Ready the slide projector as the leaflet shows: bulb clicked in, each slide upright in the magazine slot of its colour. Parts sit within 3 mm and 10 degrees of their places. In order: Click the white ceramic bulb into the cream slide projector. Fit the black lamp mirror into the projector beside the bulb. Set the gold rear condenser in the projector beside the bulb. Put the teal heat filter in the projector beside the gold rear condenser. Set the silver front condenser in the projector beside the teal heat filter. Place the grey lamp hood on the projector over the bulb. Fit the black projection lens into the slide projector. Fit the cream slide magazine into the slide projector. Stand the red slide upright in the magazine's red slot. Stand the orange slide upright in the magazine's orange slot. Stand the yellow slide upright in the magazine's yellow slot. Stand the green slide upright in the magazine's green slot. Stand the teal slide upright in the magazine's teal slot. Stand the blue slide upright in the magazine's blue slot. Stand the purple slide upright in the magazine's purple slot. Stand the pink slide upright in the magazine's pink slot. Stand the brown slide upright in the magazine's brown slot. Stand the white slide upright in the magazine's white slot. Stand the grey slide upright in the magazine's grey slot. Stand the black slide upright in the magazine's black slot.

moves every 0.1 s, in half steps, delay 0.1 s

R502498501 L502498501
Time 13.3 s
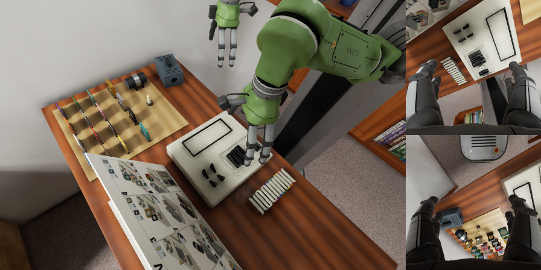C557 R523598400500600500519500402126t518426647i518574647m482574647r482426647e590553436 L535598315500600500482500598126t518574647i518426647m482426647r482574647e606553339

R501500504t500506500i500494500m500494500r500506500 L502500501500502500500
R498504512t500512500i500489500m500489500r500511500 L502500501500508500500
R496510524t500511500i500489500m500489500r500511500 L503502499500516500500
R492518537t500509499i500489499m500489499r500510499 L503504497500526500500
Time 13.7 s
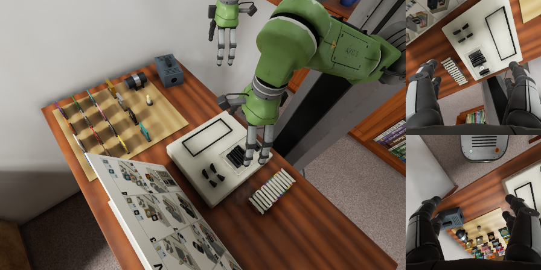C557 R523598402500600500519500402114t518435647i518565647m482565647r482435647e590554436 L535598315500600500486500599126t518574647i518426647m482426647r482574647e606553339

R487526553t500506500i500489500m500489500r500511500 L504506493500538500500
R483530566t500505500i500489500m500489500r500511500 L505508491500548500500
R481536578t500505500i500488500m500488500r500512500 L505510491500556500500
R478542587t500507500i500489500m500489500r500511500 L505512491499562502500
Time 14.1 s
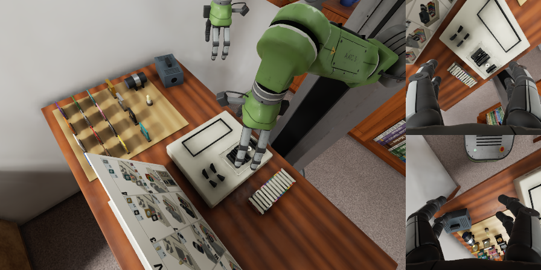C557 R519605414500600500519500402093t518443647i518552647m482552647r482447647e591556437 L536600314500600500517500599126t518574647i518426647m482426647r482574647e606555339

R477544591t500508500i500489500m500489500r500511500 L506512489500564500500
R476542593t500508500i500488500m500488500r500512500e498510499 L506512489500564500500e496522499
R477542591t500509500i500488500m500488500r500512500 L506512489500564500500
R479542590t500509500i500488500m500488500r500512500 L506512489500564500500
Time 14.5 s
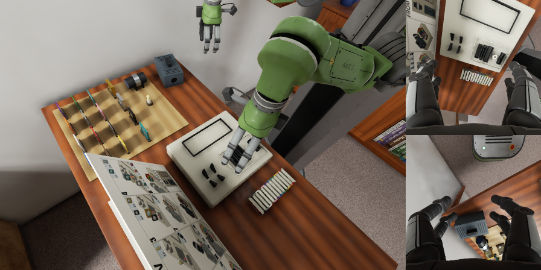C557 R514614434501600499519499402070t518453647i518539647m482539647r482461647e591560437 L536603311500600500561500580126t518574647i518426647m482426647r482574647e606559338

R479538584t500509500i500488500m500488500r500512500 L506512489500566500500
R483534570t500510500i500489500m500489500r500511500 L506512489500566500500
R486526554t500512500i500494500m500494500r500506500 L506512489500564500500
R491518541t500512500i500496500m500496500r500504500 L506512489500564500500
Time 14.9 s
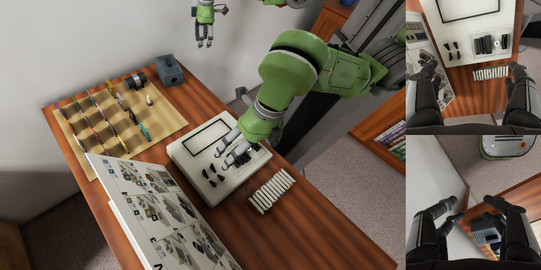C557 R509623452501600499519499402042t518466647i518524647m482524647r482475647e585563438 L537606308500600500593500536126t518574647i518426647m482426647r482574647e606562338

R493512527t500502499i500497499m500497499r500503499 L506512489499564502500
R496506518t500507498i500487496m500487496r500513496 L506510487499564502500
R499502510t500503500i500499500m500499500r500501500 L506512487500566500500
R501502504i500503501m500503501r500498501 L504512489498566499500
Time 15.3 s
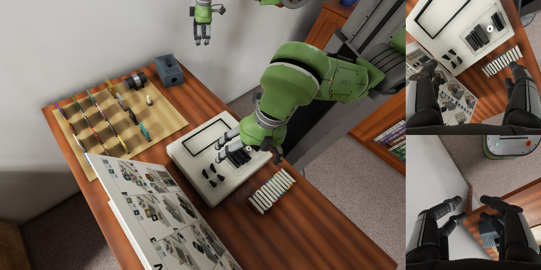C557 R508625456500600500519500402028t518473646i518518645m482518645r482482645e583563439 L538608306500600500600500494126t518574647i518426647m482426647r482574647e606564338

Rt500499500i500504501m500504501r500496501 L506512489498564499500
Rt500502501i500503501m500503501r500497501 L506512489500564500500
R502498501t500502500 L506512489500564500500
L506510489500564500500
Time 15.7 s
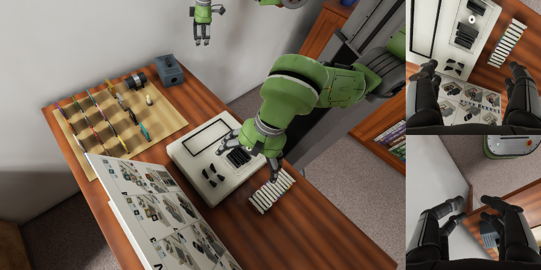C557 R508625457500600500519500402030t518476647i518522646m482522646r482478646e583563439 L539611304500600500585500447126t518574647i518426647m482426647r482574647e606566338

Ri500501500m500501500r500499500 L506512489500566500500
L506512489500566500500
L505510491500560500500
L505510491500550500500
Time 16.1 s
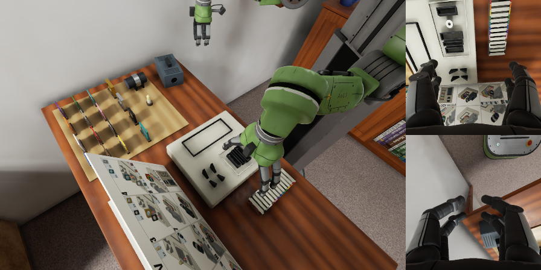C557 R508625457500600500519500402030t518477646i518523647m482523647r482477647e583563439 L540614301500600501550500414126t518574647i518426647m482426647r482574647e605568337

L504508493499540502500
L504506495499532502500
L503502497498522499500
L503500499498512499500
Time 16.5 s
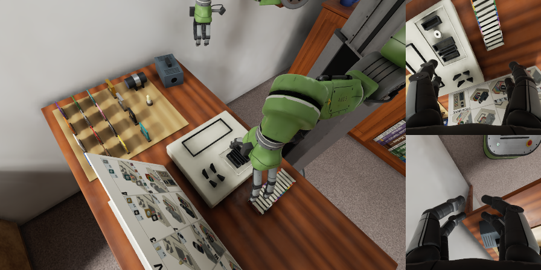C557 R508625457500600500519500402030t518477646i518523647m482523647r482477647e583563439 L540616300500600500522500403126t518574647i518426647m482426647r482574647e605569337

L503500499500508500500
hold
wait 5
R504498501
hold
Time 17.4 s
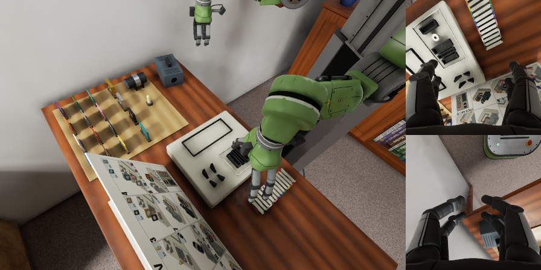C557 R508625457500600500519500402030t518477646i518523647m482523647r482477647e583563439 L540616300500600500519500402126t518574647i518426647m482426647r482574647e605569337

hold
hold
B502500504
B506499515
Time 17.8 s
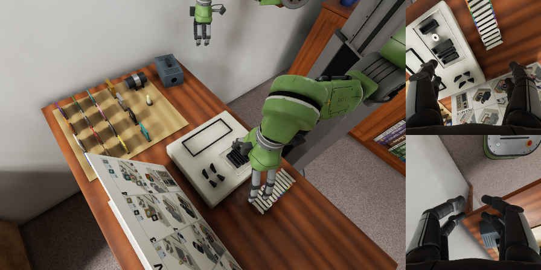C557 R508625457500600500519500402030t518477646i518523647m482523647r482477647e583563439 L540616300500600500519500402126t518574647i518426647m482426647r482574647e605569337

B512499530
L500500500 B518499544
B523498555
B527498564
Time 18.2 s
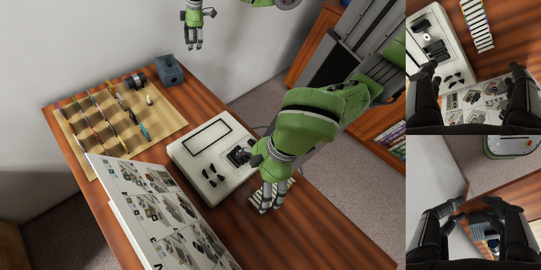C557 R497625445500600500529500404030t518477646i518523647m482523647r482477647e575563435 L545616292500600500529500404126t518574647i518426647m482426647r482574647e605569336

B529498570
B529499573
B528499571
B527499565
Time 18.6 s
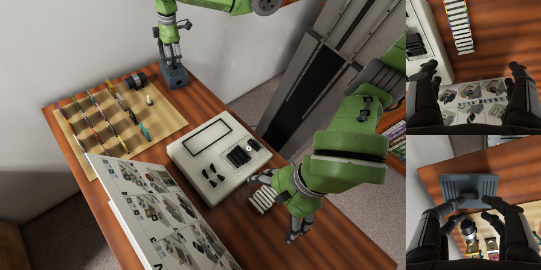C557 R475625415500600500548500412030t518477646i518523647m482523647r482477647e555563423 L555616276500600500548500412126t518574647i518426647m482426647r482574647e605569332

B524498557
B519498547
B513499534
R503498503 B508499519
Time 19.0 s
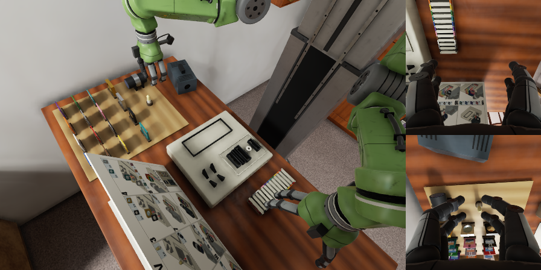C557 R464625390500600501562500421030t518477646i518523647m482523647r482477647e540563410 L565616265500600500562500421126t518574647i518426647m482426647r482574647e606569329

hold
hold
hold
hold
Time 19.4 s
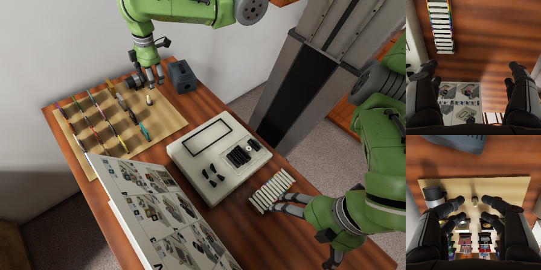C557 R463625387500600500563500423030t518477646i518523647m482523647r482477647e538563407 L567616264500600500563500423126t518574647i518426647m482426647r482574647e606569328

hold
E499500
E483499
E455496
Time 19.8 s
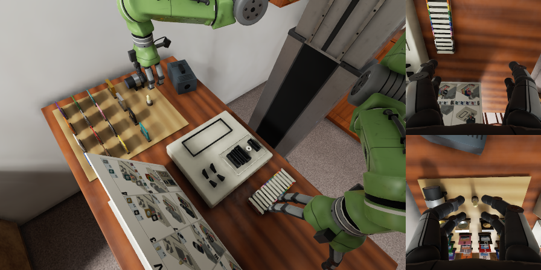C557 R463625386500600500563500422030t518477646i518523647m482523647r482477647e538563407 L566616264500600500563500423126t518574647i518426647m482426647r482574647e606569328

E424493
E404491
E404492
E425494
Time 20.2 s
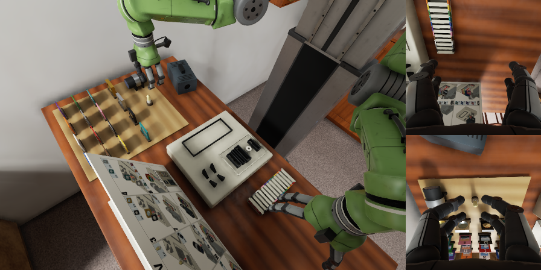C557 R463625387500600500563500422030t518477646i518523647m482523647r482477647e538563407 L567616264500600500563500423126t518574647i518426647m482426647r482574647e606569328

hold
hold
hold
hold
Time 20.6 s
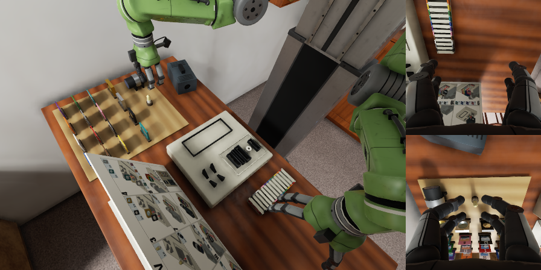C557 R463625387500600500563500422030t518477646i518523647m482523647r482477647e538563407 L566616264500600500563500423126t518574647i518426647m482426647r482574647e606569328

hold
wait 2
R501506498
R501514496
R500526494
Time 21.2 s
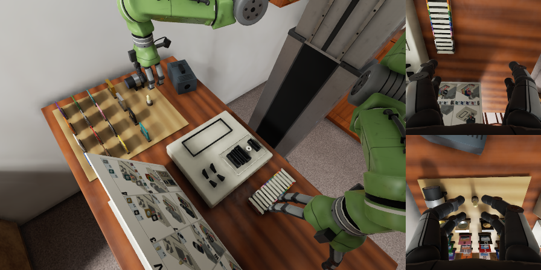C557 R463626386500600500563500422030t518477646i518523647m482523647r482477647e538563407 L566616264500600500563500423126t518574647i518426647m482426647r482574647e606569328

R500536494
R500542494
R501546498
R500542500
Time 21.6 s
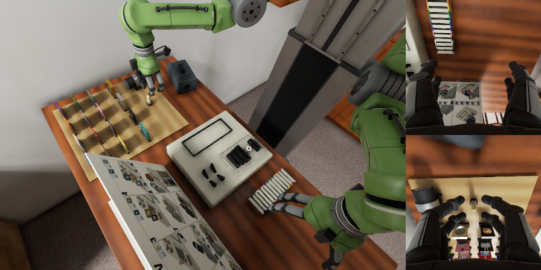C557 R463633385500600500563500422030t518477646i518523647m482523647r482477647e537565406 L566616264500600500563500423126t518574647i518426647m482426647r482574647e606569328

R502534501
R502524501
R504516501
R502508501
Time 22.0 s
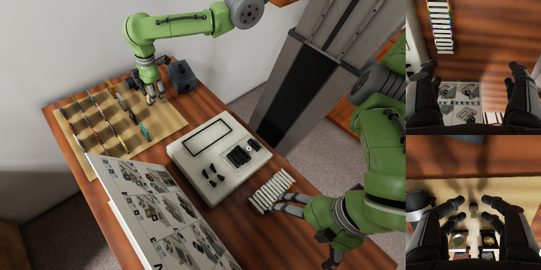C557 R463641385500600500563500422030t518477646i518523647m482523647r482477647e536566406 L566616264500600500563500423126t518574647i518426647m482426647r482574647e606569328

hold
hold
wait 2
Rt500505500i500494500m500494500r500506500
Rt500511500i500489500m500489500r500511500
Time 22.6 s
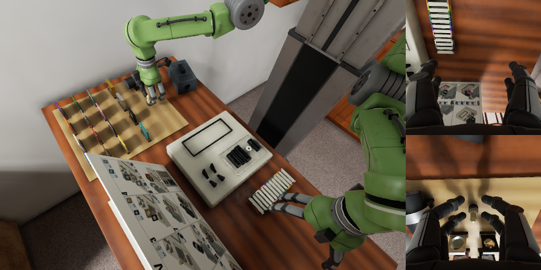C557 R463642385500600500563500423030t518477646i518523647m482523647r482477647e536566406 L566616264500600500563500423126t518574647i518426647m482426647r482574647e606569328

Rt500511500i500488500m500488500r500512500
Rt500503499i500495498m500495498r500505498
Rt500501500i500498500m500498500r500502500
Rt500501500i500498499m500497499r500503499
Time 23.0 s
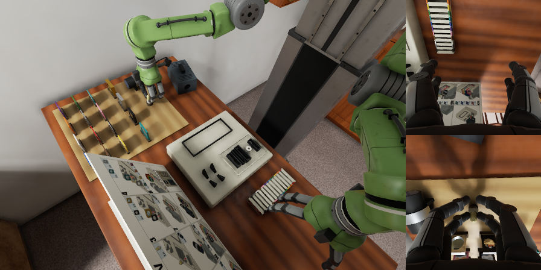C557 R463642385500600500563500422010t518487646i518512646m482514646r482486646e536566406 L566616264500600500563500423126t518574647i518426647m482426647r482574647e606569328

Rt500506499i500493498m500492498r500508498
hold
hold
hold
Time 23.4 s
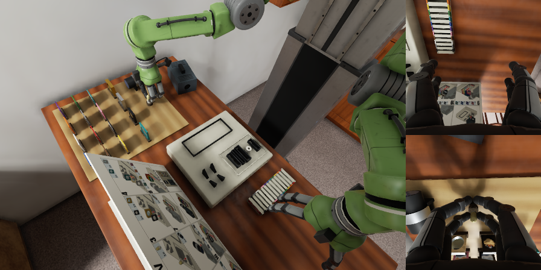C557 R463642385500600500563500422000t518491645i518507644m482513647r482487647e536566406 L566616264500600500563500423126t518574647i518426647m482426647r482574647e606569328

R501494502i500499500
R501486502
R502474499500498500500
R506460495
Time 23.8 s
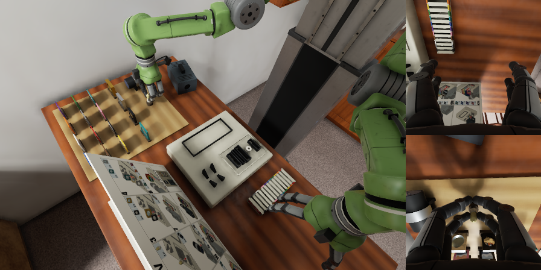C557 R463641385500600500563500423000t518492645i518506644m482513647r482487647e536566406 L566616264500600500563500423126t518574647i518426647m482426647r482574647e606569328

R520458483
R537464465
R557472448
R571476438498500499500
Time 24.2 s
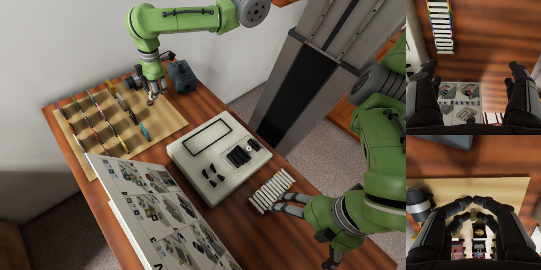C557 R469632379500600500564501423000t518492645i518506644m482513647r482487647e540565407 L566616264500600500563500423126t518574647i518426647m482426647r482574647e606569328

R579480432
R585484431
R588486435
R590488437
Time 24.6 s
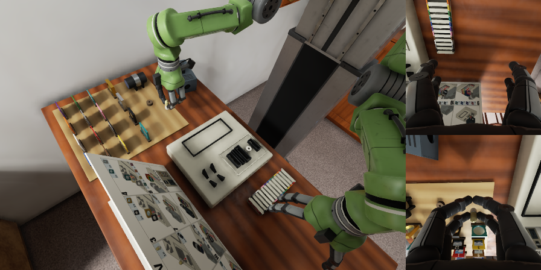C557 R486628365499600500564501423000t518492645i518506644m482513647r482487647e547563410 L567616264500600500563500423126t518574647i518426647m482426647r482574647e606569328

R592488438
R594488443498500499500
R596488445
R599490448
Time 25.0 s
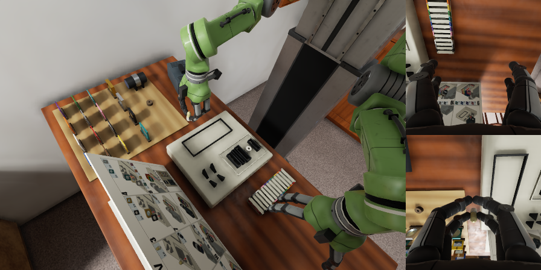C557 R505626351498600500564501423000t518492645i518506644m482513647r482487647e550561414 L566616264500600500563500423126t518574647i518426647m482426647r482574647e606569328

R600490451
R601492455
R602492457
R604494460e488502486
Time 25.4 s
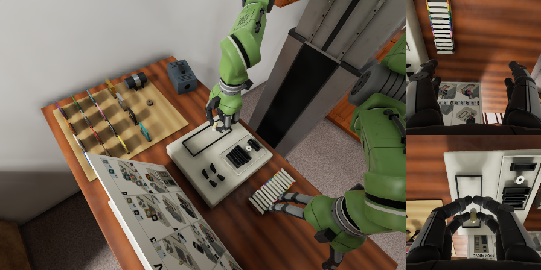C557 R527624341498600500564501423000t518492645i518506644m482513647r482487647e548559416 L566616264500600500563500423126t518574647i518426647m482426647r482574647e606569328

R598494465e491504483
R590498472499500498500
R573502480
R555506485
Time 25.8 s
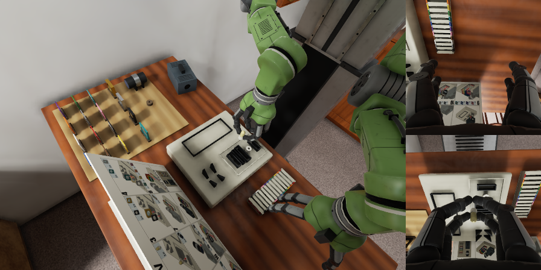C557 R547623334498600499564501423000t518492645i518506644m482513647r482487647e546560412 L566616264500600500563500423126t518574647i518426647m482426647r482574647e606570328

R538508491
R522510496
R511510499498500499500
R504506501
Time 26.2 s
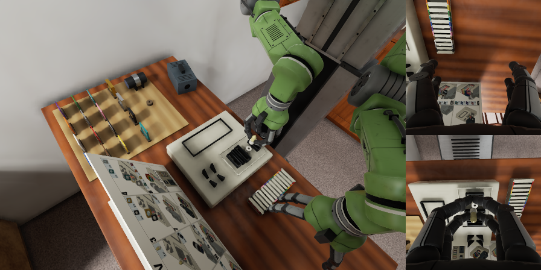C557 R554625332498600499564500423000t518492645i518506644m482513647r482487647e546560409 L567616264500600500563500423126t518574647i518426647m482426647r482574647e606570328

hold
hold
R501500502
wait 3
R499506498
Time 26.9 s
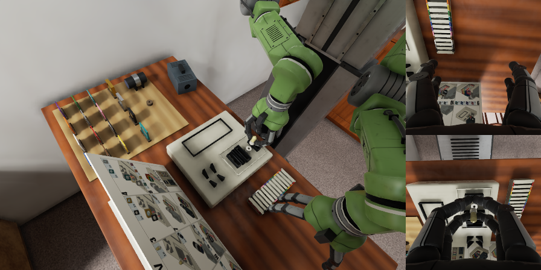C557 R554625332499600499564500423000t518492645i518506644m482513647r482487647e546560409 L567616264500600500563500423126t518574647i518426647m482426647r482574647e606570328

R497512495500502500500
R499514498
R499514498
R500512500
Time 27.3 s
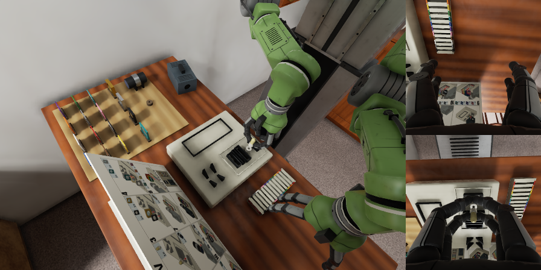C557 R553628331499600499563500422000t518492645i518506644m482513647r482487647e546561408 L567616264500600500563500423126t518574647i518426647m482426647r482574647e606570328

R499510502
R501508502
R501508502
R501506502
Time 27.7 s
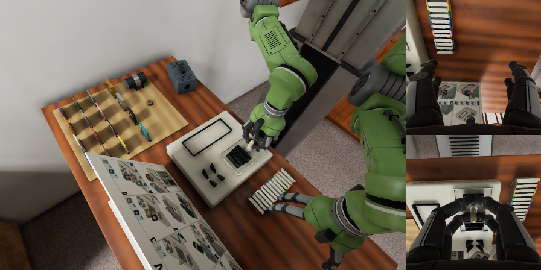C557 R553630330499600499563500422000t518492645i518506644m482513647r482487647e546561408 L567616264500600500563500423126t518574647i518426647m482426647r482574647e606570328

hold
R500500500
hold
R499500502
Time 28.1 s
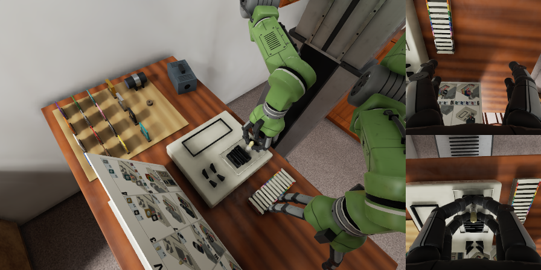C557 R553631330499600499563500422000t518492645i518506644m482513647r482487647e546561408 L567616264500600500563500423126t518574647i518426647m482426647r482574647e606570328

hold
R501500502
hold
hold
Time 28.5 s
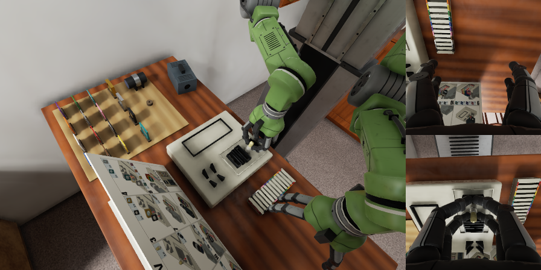C557 R553631330499600499563500422000t518492645i518506644m482513647r482487647e546561408 L567616264500600500563500423126t518574647i518426647m482426647r482574647e606570328

hold
R501502502
R501504502
R499508502
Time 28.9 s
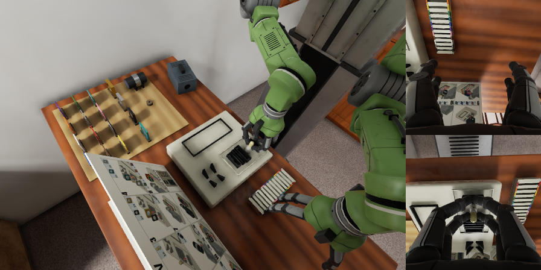C557 R553631330499600499563500422000t518492645i518506644m482513647r482487647e546561408 L567616264500600500563500423126t518574647i518426647m482426647r482574647e606570328

R499510502
R501512502
R501516502
R501518504
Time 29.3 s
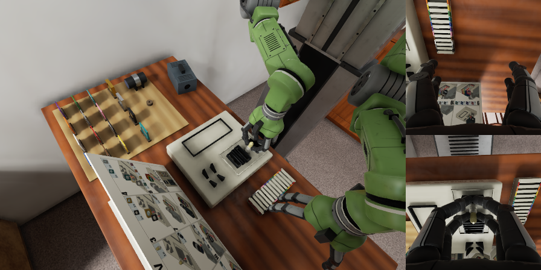C557 R553632330498600498563500422000t518492645i518506644m482512646r482487646e546562407 L567616264500600500563500423126t518574647i518426647m482426647r482574647e606570328

R501518504
R501518504
R501518504
hold
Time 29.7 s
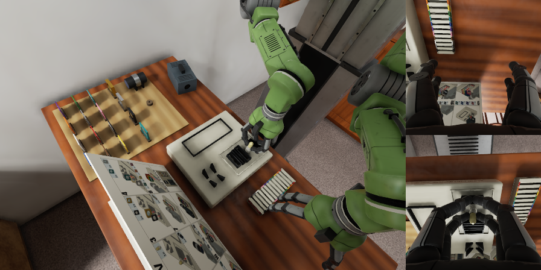C557 R553634330498600498563500422000t518492645i518506644m482513646r482485647e546562407 L567616264500600500563500423126t518574647i518426647m482426647r482574647e606570328

Rt500499500
R501502504r500509497
R501496504
R501492502
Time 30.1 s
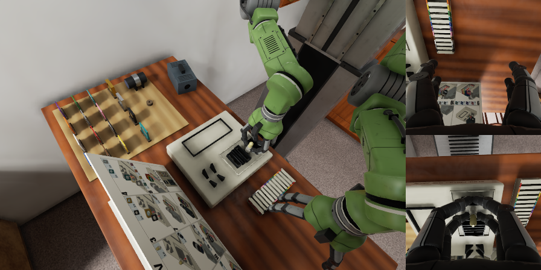C557 R553634330498600499563500422000t518491645i518506644m482513646r482486647e546562407 L567616264500600500563500423126t518574647i518426647m482426647r482574647e606570328

R501488502m500492497
R501486502
R501486502
R499490502
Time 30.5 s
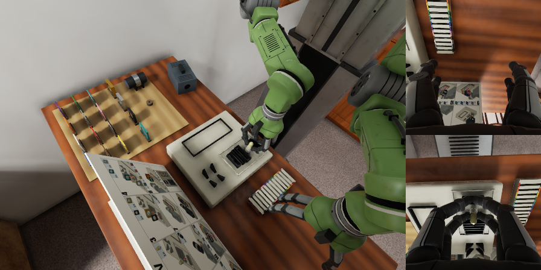C557 R553632330499600499563500422000t518491645i518506644m482513647r482487646e546562408 L566616264500600500563500423126t518574647i518426647m482426647r482574647e606570328

R500492500
hold
hold
hold
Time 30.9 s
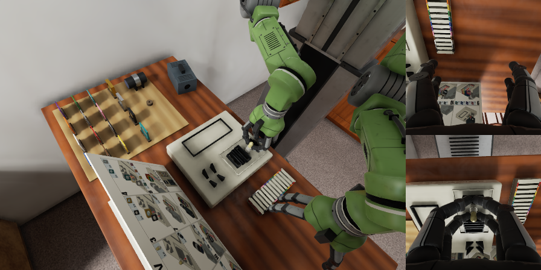C557 R553631331499600499563500422000t518491645i518506644m482513647r482488646e546561408 L567616264500600500563500423126t518574647i518426647m482426647r482574647e606570328

Rt500498500i500502500m500495498r500505498
R500496500t500490502i500512502m500505500r500495500
Rt500480502i500522502m500516500r500484500
Rt500479501i500524502m500519500r500481500
R501500504t500486500r500484500
